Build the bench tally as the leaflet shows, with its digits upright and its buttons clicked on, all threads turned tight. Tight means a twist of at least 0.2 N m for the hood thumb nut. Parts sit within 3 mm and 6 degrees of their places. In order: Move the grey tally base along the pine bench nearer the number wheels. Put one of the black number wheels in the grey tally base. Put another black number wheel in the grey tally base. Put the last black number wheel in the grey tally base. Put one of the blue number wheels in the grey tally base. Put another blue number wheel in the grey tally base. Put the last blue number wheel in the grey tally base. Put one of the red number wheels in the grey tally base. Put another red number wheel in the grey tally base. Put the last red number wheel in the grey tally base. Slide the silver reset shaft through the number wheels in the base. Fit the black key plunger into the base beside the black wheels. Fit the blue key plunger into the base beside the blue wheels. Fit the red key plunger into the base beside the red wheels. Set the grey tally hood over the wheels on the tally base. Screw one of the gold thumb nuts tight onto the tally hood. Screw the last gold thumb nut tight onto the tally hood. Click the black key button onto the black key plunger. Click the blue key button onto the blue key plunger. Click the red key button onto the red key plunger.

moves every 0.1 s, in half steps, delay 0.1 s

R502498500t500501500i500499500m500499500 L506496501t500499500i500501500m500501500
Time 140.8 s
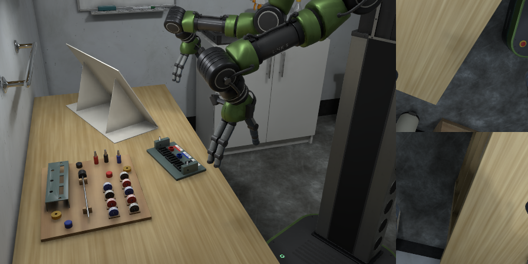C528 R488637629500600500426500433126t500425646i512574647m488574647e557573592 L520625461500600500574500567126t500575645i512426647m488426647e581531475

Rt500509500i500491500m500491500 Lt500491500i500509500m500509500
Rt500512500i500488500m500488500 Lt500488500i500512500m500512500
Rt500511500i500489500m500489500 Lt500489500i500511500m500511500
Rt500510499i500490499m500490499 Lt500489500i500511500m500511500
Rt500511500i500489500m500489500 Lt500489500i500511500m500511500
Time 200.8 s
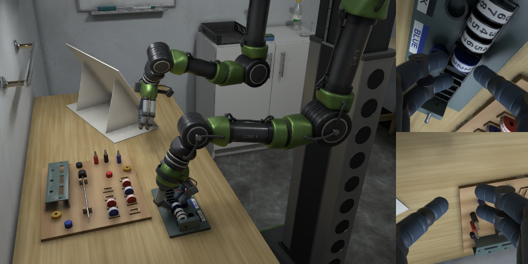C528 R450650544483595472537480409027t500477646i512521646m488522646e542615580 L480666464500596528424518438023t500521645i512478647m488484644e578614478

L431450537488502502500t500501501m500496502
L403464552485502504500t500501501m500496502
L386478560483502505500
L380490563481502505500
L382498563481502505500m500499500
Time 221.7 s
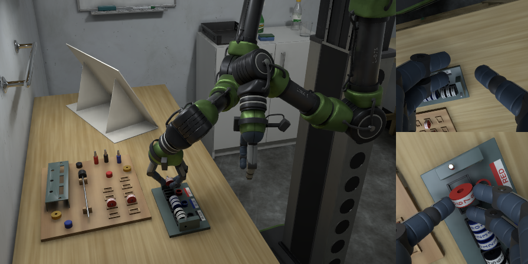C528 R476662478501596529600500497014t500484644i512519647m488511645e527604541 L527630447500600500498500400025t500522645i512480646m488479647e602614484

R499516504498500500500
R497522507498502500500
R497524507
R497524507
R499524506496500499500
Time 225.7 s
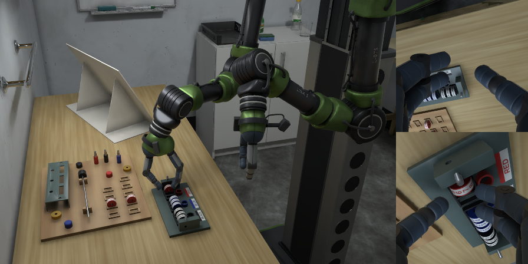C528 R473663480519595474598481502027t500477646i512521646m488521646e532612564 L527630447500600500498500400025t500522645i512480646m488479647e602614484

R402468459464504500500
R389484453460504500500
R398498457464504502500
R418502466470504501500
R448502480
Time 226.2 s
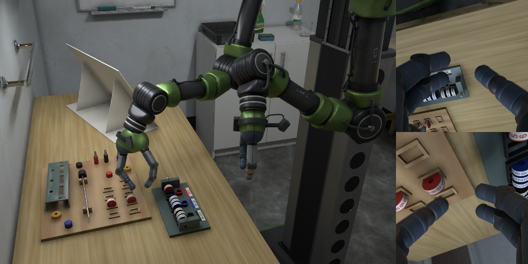C528 R453660471518586452598481504027t500477646i512522646m488521646e522609559 L527630447500600500498500400025t500522645i512480646m488479647e602614484

R474500490490502502500
R491500497
hold
hold
hold
R502516502
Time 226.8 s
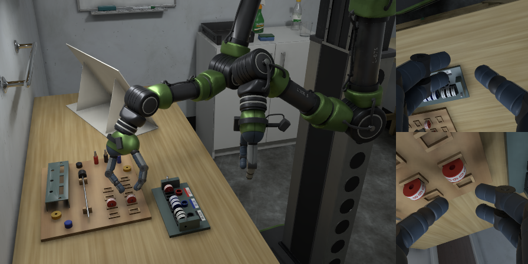C528 R450660470518584448598482504027t500477646i512522646m488521646e520609559 L527630447500600500498500400025t500522645i512480646m488479647e602614484

R502534502
R502546502
R502546502
R500534502
hold
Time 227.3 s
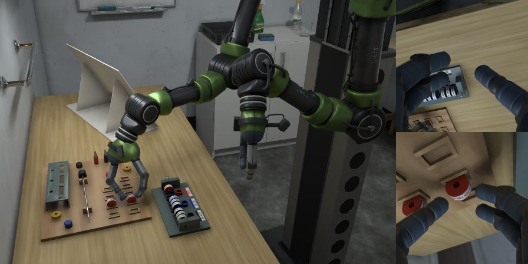C528 R450668470518584449598482504027t500477646i512522646m488521646e520608558 L527630447500600500498500400025t500522645i512480646m488479647e602614484

hold
Rt500505500i500496500m500496500
Rm500495500
Rt500505500i500496500
Rt500501500i500499500m500500499
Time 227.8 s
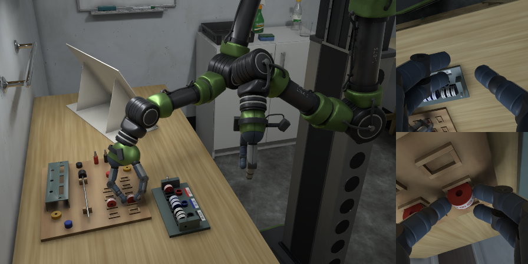C528 R450669470518584449598482504020t500481646i512519647m488517646e520608558 L527630447500600500498500400025t500522645i512480646m488479647e602614484

Rt500504498i500497499m500499499
Rt500507497i500494498m500497499
Rt500508497i500493498m500495499
R502498500
Rt500505499i500492498
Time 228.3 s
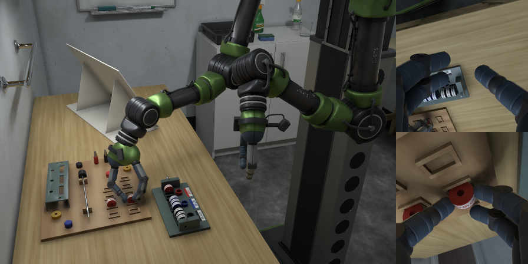C528 R450669470517584449598482504015t500484644i512520647m488513645e520608558 L527630447500600500498500400025t500522645i512480646m488479647e602614484

Rt500501500i500494498m500501500
Rm500502501
Rt500501500
R502496502
R509480503502500500500i500495498
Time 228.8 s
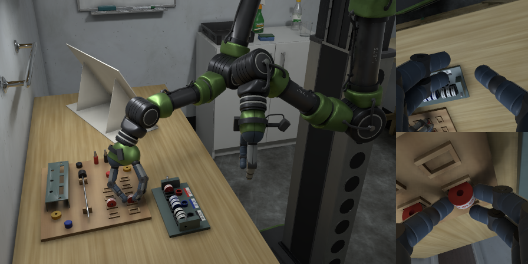C528 R450669470517584449598482504017t500483645i512519647m488515646e520608558 L527630447500600500498500400025t500522645i512480646m488479647e602614484

R521464505506500501500
R551452512518500501500
R582452518529500504500
R607466524537502504500
R617480526539502504500t500504499
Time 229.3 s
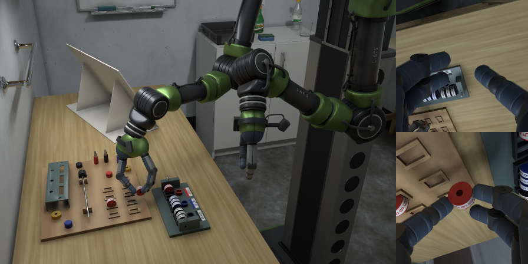C528 R461661472516590460599483502017t500482645i512519646m488515646e526610560 L527630447500600500498500400025t500522645i512480646m488479647e602614484

R605494524535502505500t500505498m500499499
R584502519527500502500i500494498
R554502512518500501500t500506498i500493498m500498499
R531502507t500504499m500499500
R515500506t500501500i500495499m500502501
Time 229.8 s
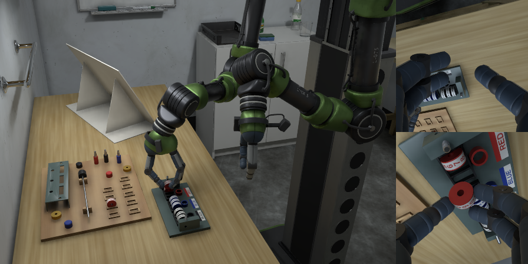C528 R476661476514596476599485498015t500484645i512520646m488513645e532612561 L527630447500600500498500400025t500522645i512480646m488479647e602614484

hold
hold
Rt500503499m500501500
hold
hold
R500508502
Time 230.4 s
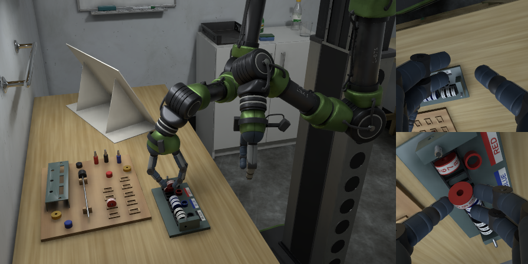C528 R477661476514596477599485498017t500483645i512519647m488515646e532612562 L527630447500600500498500400025t500522645i512480646m488479647e602614484

R499516504
R497522505
R497524507
R497524509
R498522510498500500500
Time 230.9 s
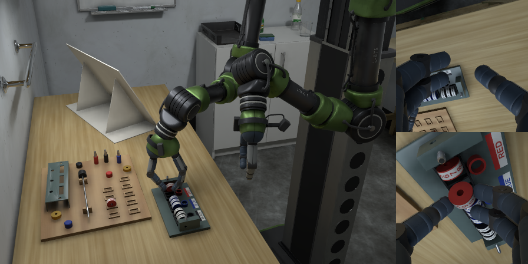C528 R476665477514596477599485498017t500483645i512519647m488515646e532612562 L527630447500600500498500400025t500522645i512480646m488479647e602614484

R499514506494500499500
R500508502489500496500
R500502502478500491500
R499502506468500489500
R500500510460500488500
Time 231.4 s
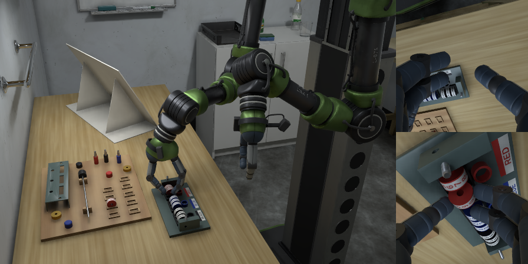C528 R476668477517594470598482499017t500483645i512519647m488515646e534613566 L527630447500600500498500400025t500522645i512480646m488479647e602614484

R498500510457502486500
R500502510464500487500
R499504508470500490500
R499506506481500495500
R501506504
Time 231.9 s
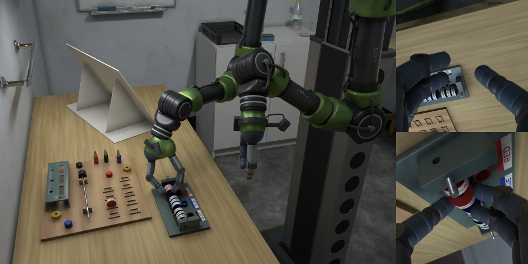C528 R476668478524582448597474505017t500483645i512519647m488515646e537614573 L527630448500600500498500400025t500522645i512480646m488479647e602614484

hold
Rt500502499i500494498m500499500
hold
hold
R502502502
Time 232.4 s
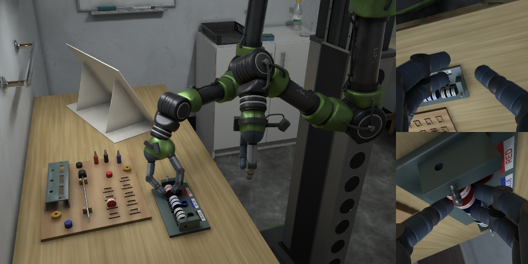C528 R476669479525580446596474505017t500483645i512519646m488515646e537614573 L527630447500600500498500400025t500522645i512480646m488479647e602614484

R502504502t500502500i500496499
Rt500501500i500499500
Rt500499500i500501500m500501500
Rt500498500i500502500m500503500
Ri500502500
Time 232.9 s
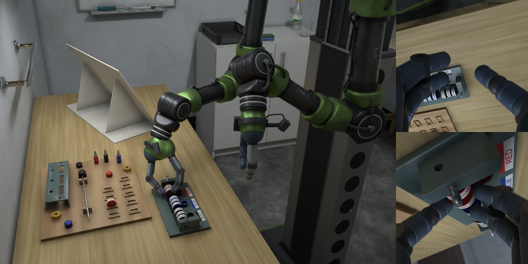C528 R476669479525580446596474505019t500481645i512520646m488515646e537614573 L527630447500600500498500400025t500522645i512480646m488479647e602614484

hold
Ri500502501
Ri500502501
hold
R502498502i500503501
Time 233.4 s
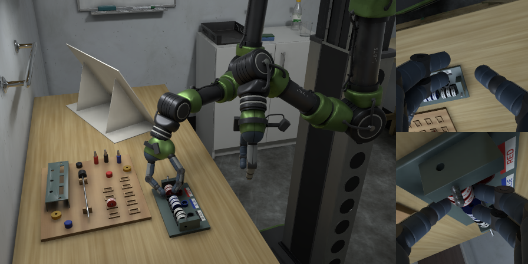C528 R476669479525580446596474505022t500480645i512520646m488517646e537614573 L527630447500600500498500400025t500522645i512480646m488479647e602614484

R500490502t500499500i500504501m500501500
R496474501
R485456496498500500500t500498499i500501500m500502500
R455448485496500501500t500498500i500498500m500503501
R421448474494500503500
